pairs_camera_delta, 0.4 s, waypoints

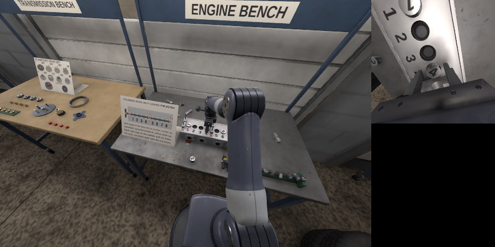R 150 30 859, 0 66 75, 25 -72 64, 51. Base. Head 14 48. Camera 777, 0 -66 -75

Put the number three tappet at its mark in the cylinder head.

position x=+10 y=-45 z=-51 | base forward=+0 left=+0 turn_left=+0.0
